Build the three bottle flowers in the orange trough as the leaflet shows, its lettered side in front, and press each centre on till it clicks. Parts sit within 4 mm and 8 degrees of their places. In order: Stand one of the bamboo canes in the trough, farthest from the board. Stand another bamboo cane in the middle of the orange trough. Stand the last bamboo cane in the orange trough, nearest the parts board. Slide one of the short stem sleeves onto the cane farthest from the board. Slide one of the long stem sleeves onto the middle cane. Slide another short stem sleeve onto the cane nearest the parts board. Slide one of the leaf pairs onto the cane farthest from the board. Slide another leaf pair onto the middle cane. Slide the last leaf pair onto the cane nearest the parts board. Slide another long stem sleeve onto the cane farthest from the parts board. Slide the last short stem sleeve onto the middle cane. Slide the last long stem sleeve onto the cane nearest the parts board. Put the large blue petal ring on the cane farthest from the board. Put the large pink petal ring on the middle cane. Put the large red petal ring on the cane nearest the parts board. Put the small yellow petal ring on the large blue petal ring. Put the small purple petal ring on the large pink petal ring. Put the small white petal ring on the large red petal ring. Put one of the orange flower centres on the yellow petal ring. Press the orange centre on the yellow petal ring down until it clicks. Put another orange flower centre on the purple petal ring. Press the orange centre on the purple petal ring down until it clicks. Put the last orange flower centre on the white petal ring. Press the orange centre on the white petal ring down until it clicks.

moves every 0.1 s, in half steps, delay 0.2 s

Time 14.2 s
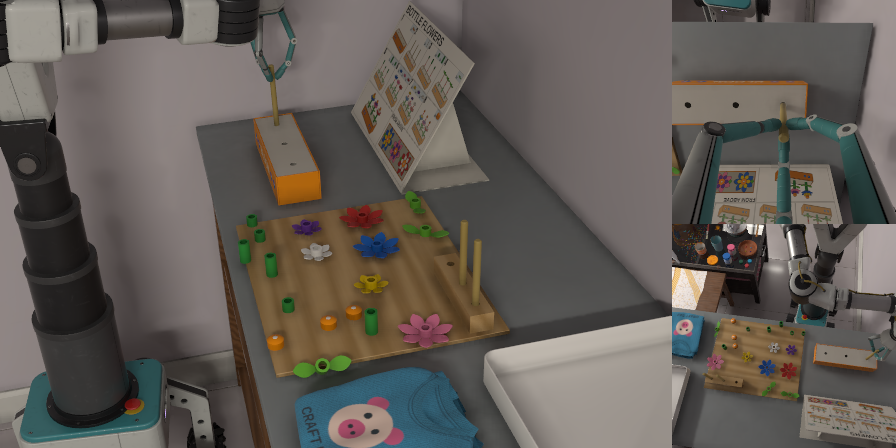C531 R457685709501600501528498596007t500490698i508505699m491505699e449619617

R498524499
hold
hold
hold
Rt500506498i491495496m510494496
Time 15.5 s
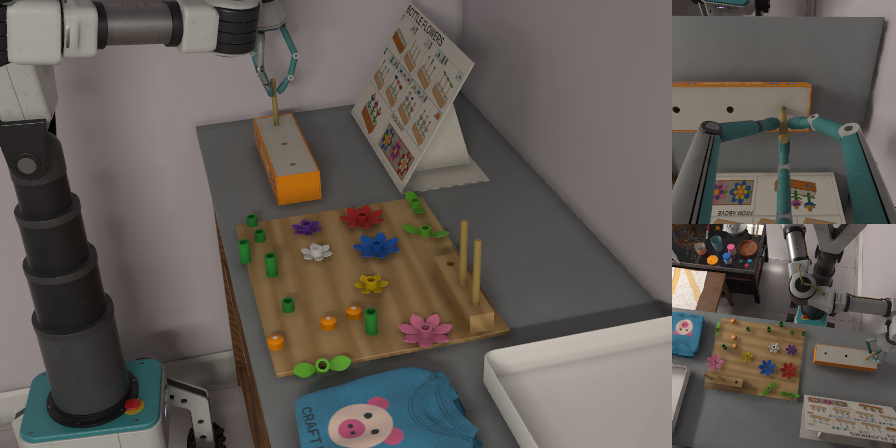C531 R457692709501600502528498596014t500487698i511506699m488507699e449622616

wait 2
Rt500499500
hold
R497494501m499500500
R497490501
R497476501
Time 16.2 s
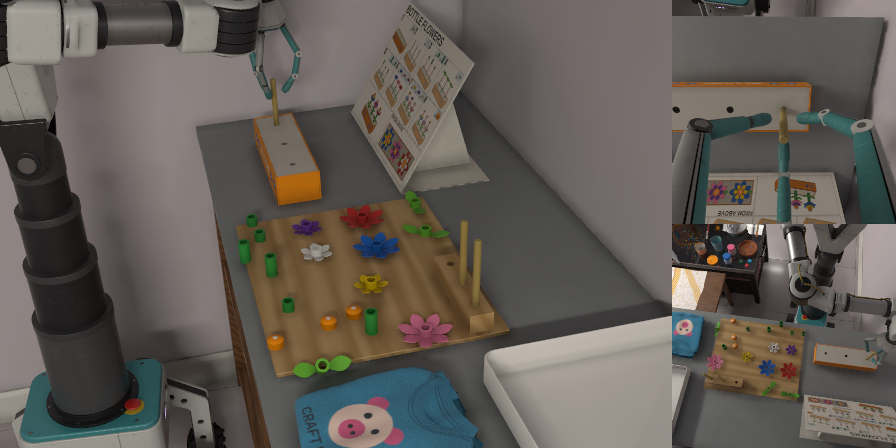C531 R457691709501600502528498596037t500475699i522513699m479512699e449622616

R499462497
R507442481
R522434461e524464466
R540438430
R555452403
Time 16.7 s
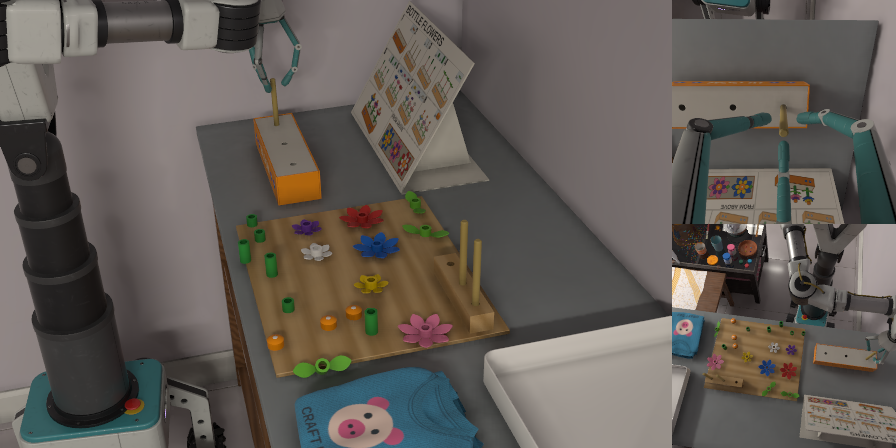C531 R457685708501600502528498596038t500475699i522513699m478512699e451618614

R565466384
R568476376499500502500
R568484374
R569488377e523494387
R569492377
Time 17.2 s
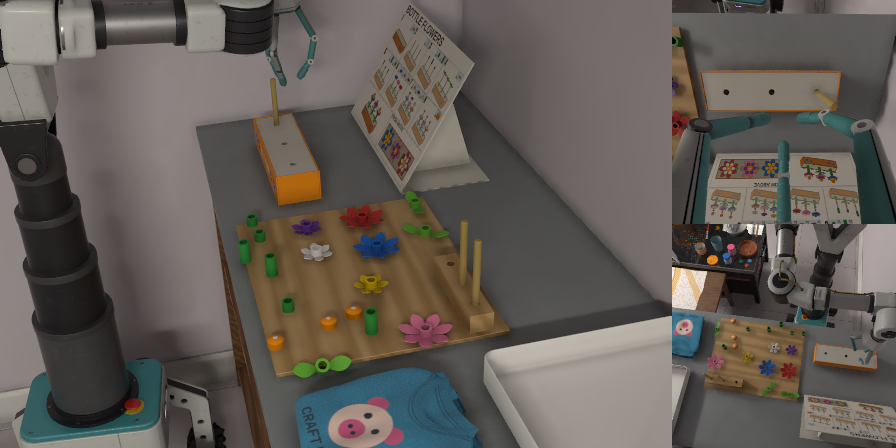C531 R470676687501600502528498596038t500475699i522513699m478512699e459616592

R569494377
R569496377
R569498377
R569498379497500501500
R569500379
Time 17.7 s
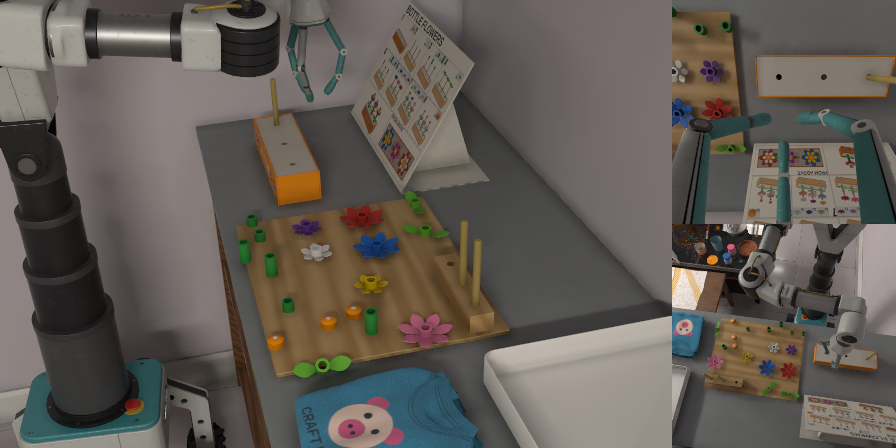C531 R484675661501600502528498596038t500475699i522513699m478512699e461615569

R569502379e489494412
R571504378
R571502378
R569504377
R569504377498500499500
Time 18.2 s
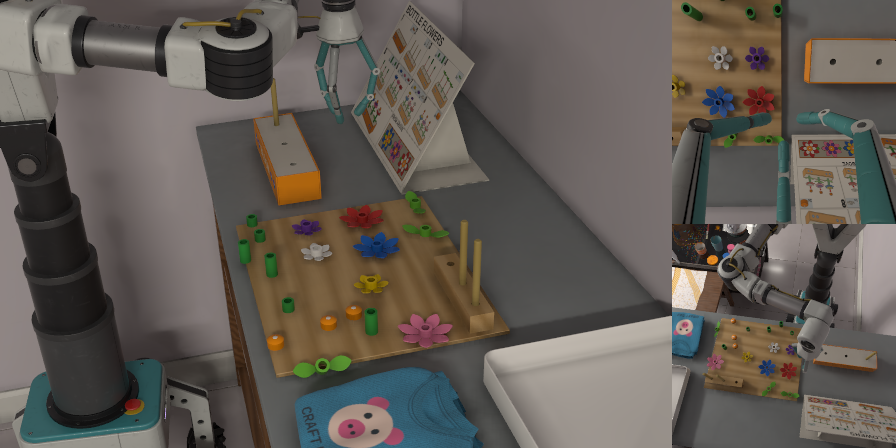C531 R501676632500600501528499596038t500475699i522513699m478512699e458615550

R569506377
R569504377
R569506379e482492448
R569506379
R569506377
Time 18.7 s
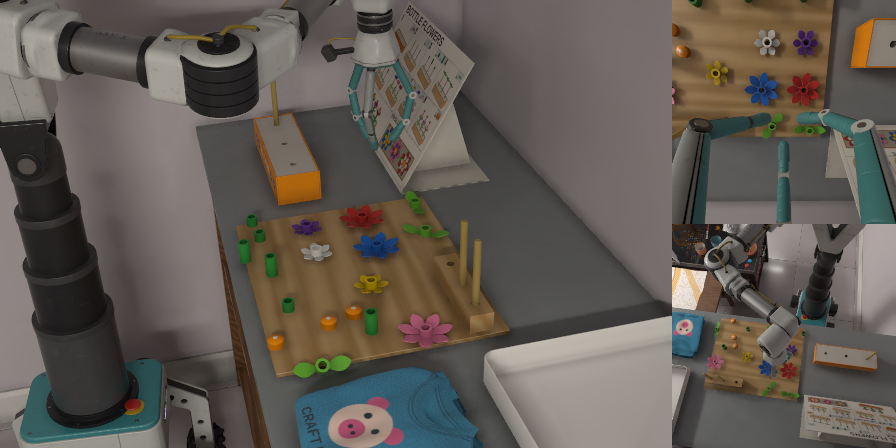C531 R514677609500600501528499596038t500475699i522513699m478512699e454615537

R569508377
R571508378
R569510379498500499500
R568512381
R563512387e503492508
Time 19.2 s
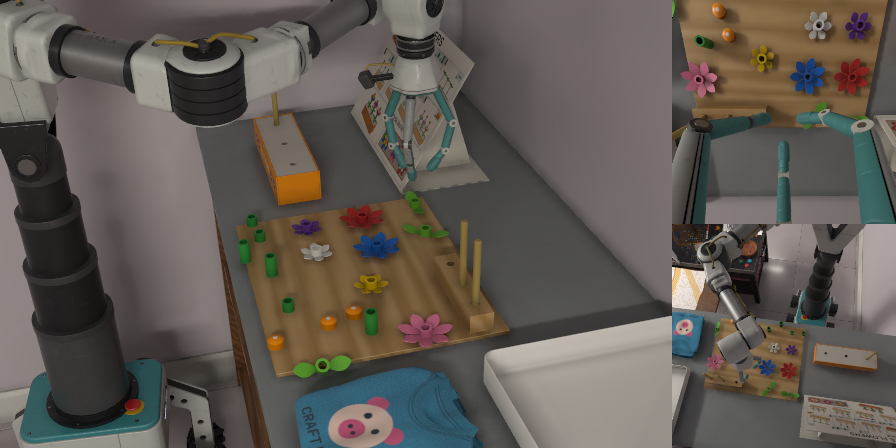C531 R531680580500600501528499596038t500475699i522513699m478512699e452614531

R557512398
R545510419
R531508443
R516504470
hold
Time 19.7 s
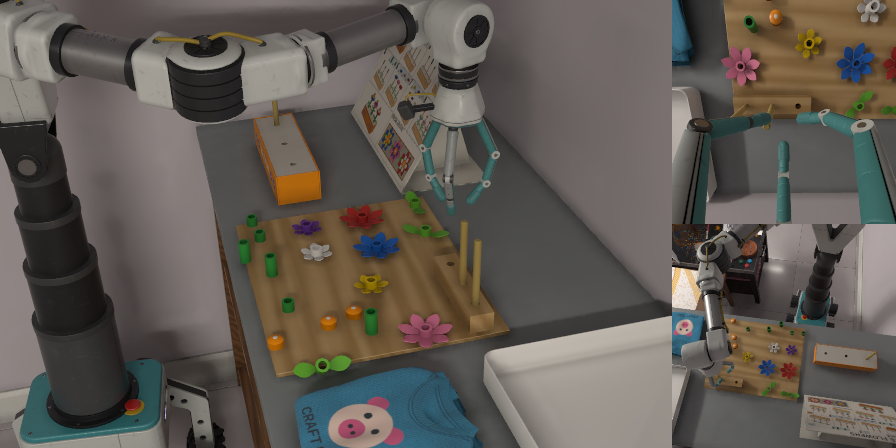C531 R541683561500600501528499596038t500475699i522513699m478512699e453613534

R499498497
hold
hold
hold
R497496503
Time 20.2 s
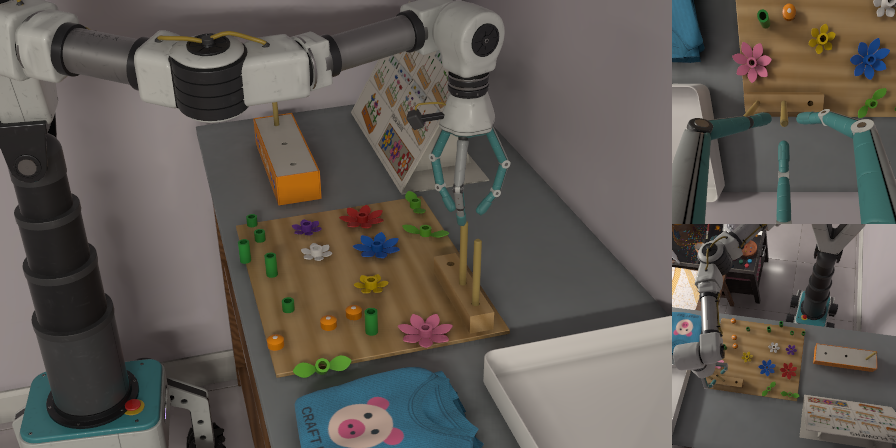C531 R543684558500600500528500596038t500475699i522513699m478512699e453613534

R496496505
hold
R496496505
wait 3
R497514503t500505500i496498500m504498500
R497532503t500511500i491495500m509495500
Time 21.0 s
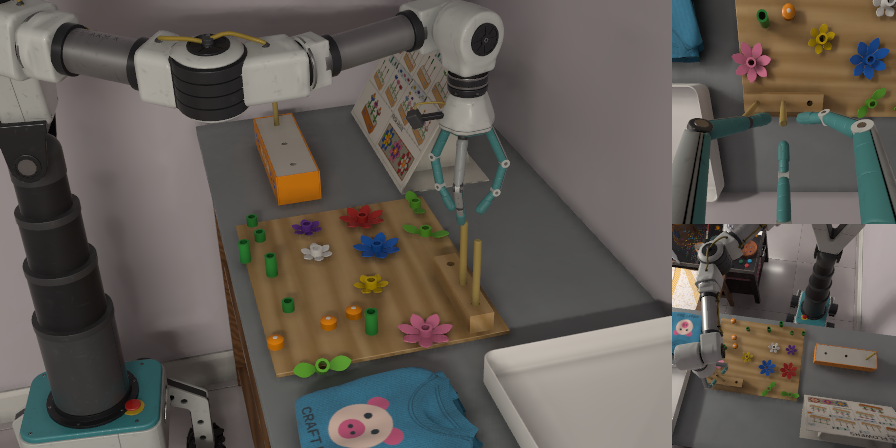C531 R543683558500600500528500596038t500475699i522513699m478512699e453613534

R497550501t500511500i491494500m509495500
R497554501t500511500i491494500m509495500
R496544500t500502499i497498499m503499499
R496528500t500506498i492496497m508495497
Rt500502501i497499501m503499501
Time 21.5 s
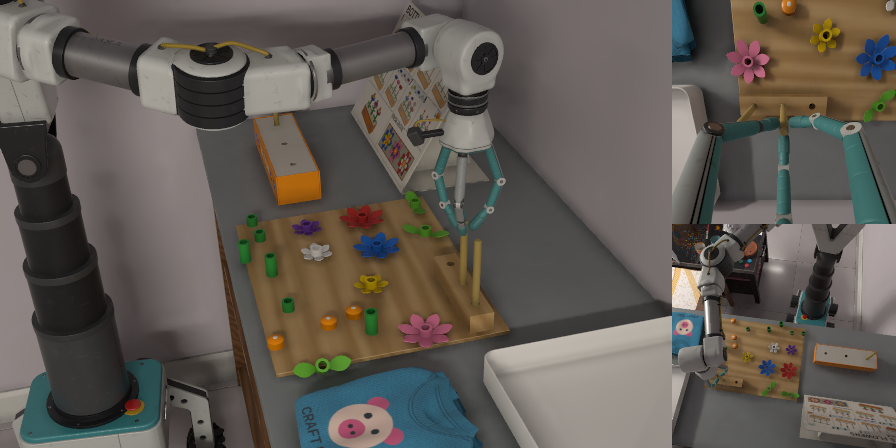C531 R543692558500600500528500596011t500489699i511506699m489506699e453617535

Rt500498501i501501501m498501501
Rt500501499i496498498m504498498
R497496503t500506496i490495495m510495495
R497480503t500509496i488494495m512493495
R496462505m511494496
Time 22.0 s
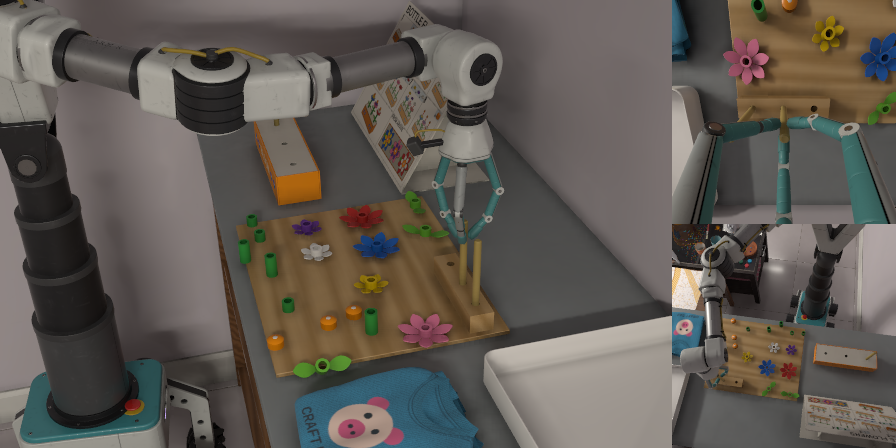C531 R543695558500600500528500596008t500490698i509505698m490505698e453618535

R493434508t500506498i489494496
R484416519e501462492
R467412547
R449420575
R434438597
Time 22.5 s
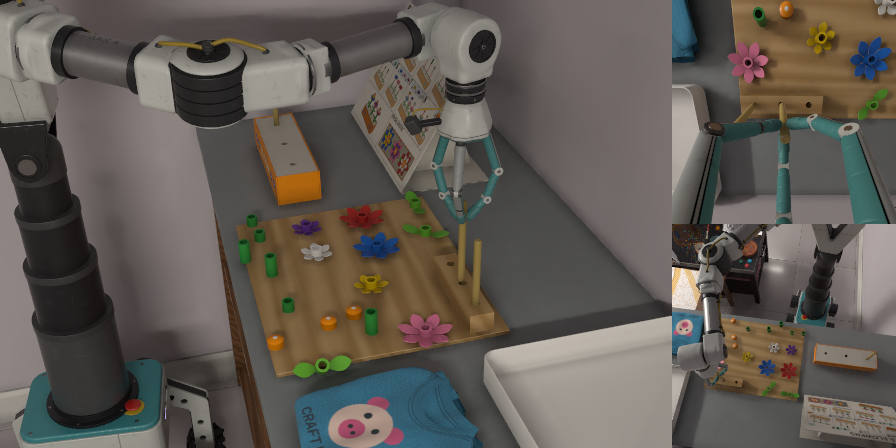C531 R541682561501600500528500596007t500491698i509504698m490505698e452613533

R428452607
R423464614
R423470616e505494508
R423478616e509496516
R423482616e511494521
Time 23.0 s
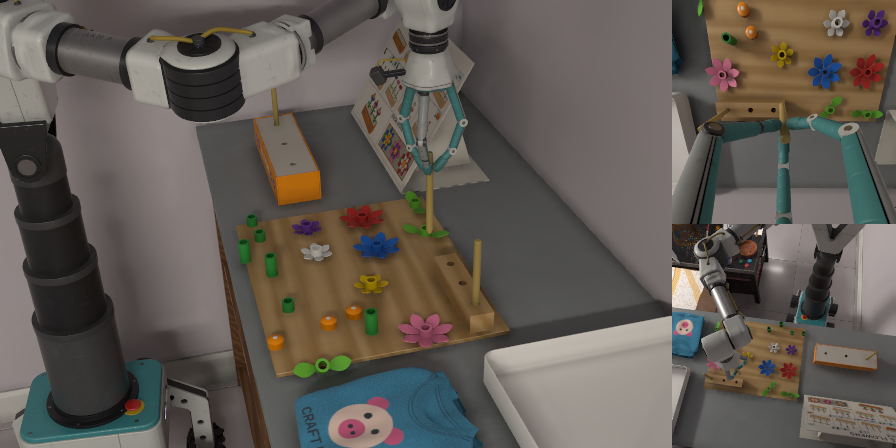C531 R528673582501600500528500596007t500491698i509504698m490505698e451611530

R422486618
R422486618
R422488618
R422492618
R422494618
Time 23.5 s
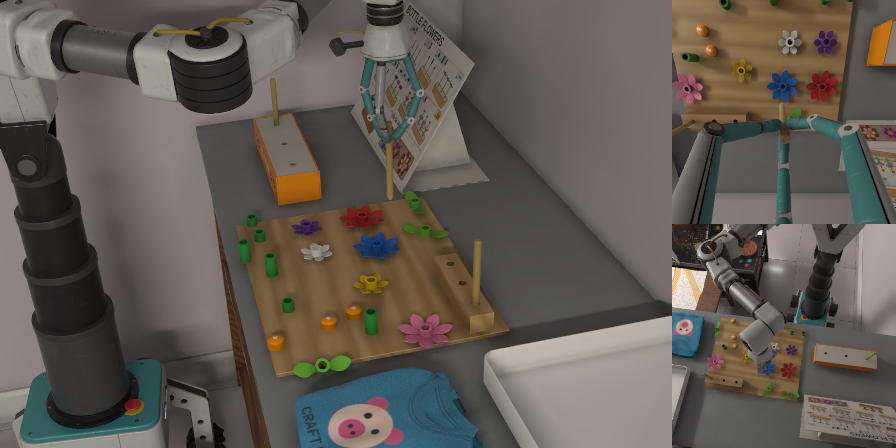C531 R511670609501600500528500596007t500491698i509504698m490505698e454610536

R422496618i488495496m512495496
R422496618e518500563
R422498618
R423500616
R422502618
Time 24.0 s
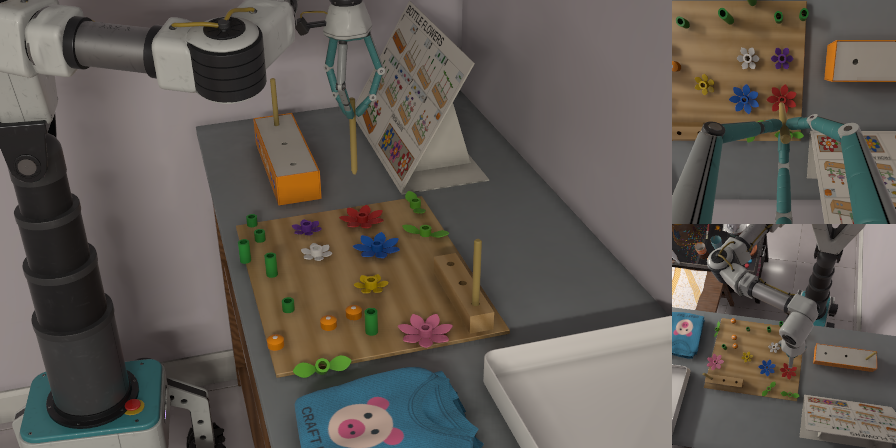C531 R497669631501600500528500596007t500491698i509505698m491505698e458611549

R422502618
R422504618
R423504616
R423506616e502502593
R423506616e498500598
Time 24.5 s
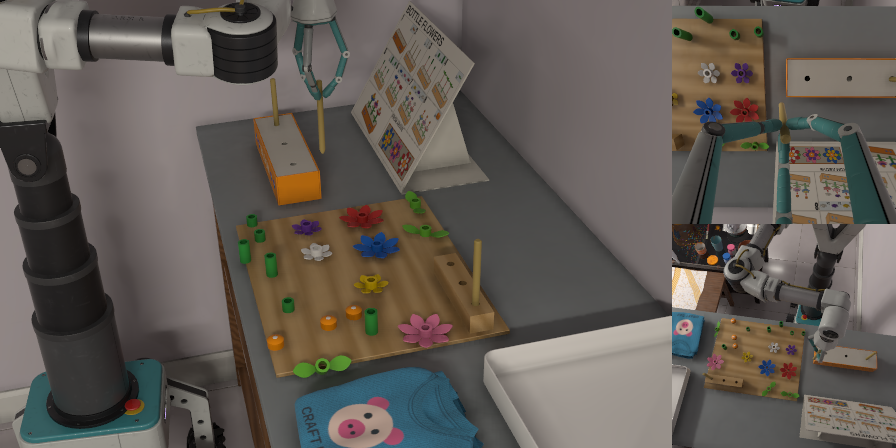C531 R481670655500600500528500596007t500491698i509505698m491505698e461612567

R423508616e494500598
R427508609
R436510598
R449510575
R464510555t500505499i488495495m512495495
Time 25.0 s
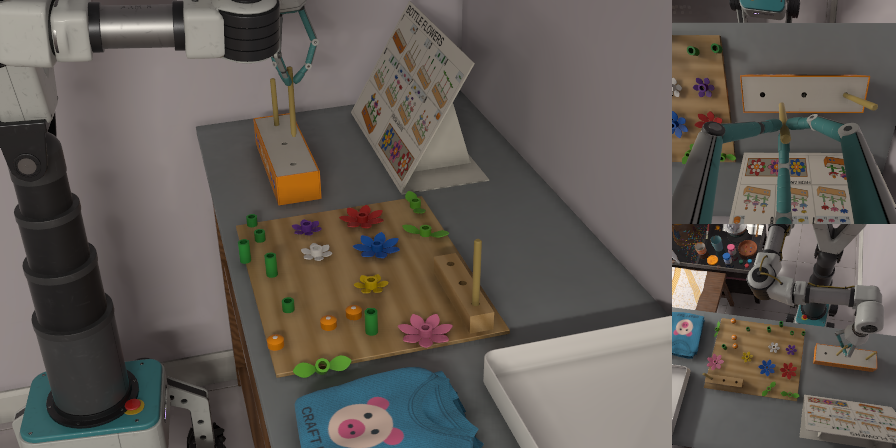C531 R467672678500600500528500596007t500491698i509505698m491505698e460612588

R478506530
hold
hold
hold
hold
